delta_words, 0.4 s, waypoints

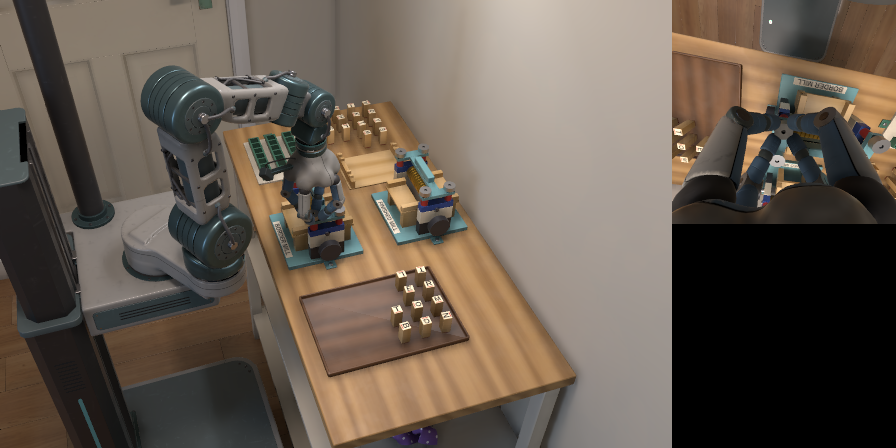R -47 1000 1127, 0 100 0, 29 0 96, 19, tips 0 -20 156, 19 0 157, 0 19 157, -19 0 157. Base. Camera 1141, 0 68 74, 100 0 0

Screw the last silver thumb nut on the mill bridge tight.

R left 1 up 1 cw 53 close 15t500510495i483500491m500483491r518500490 B500500500
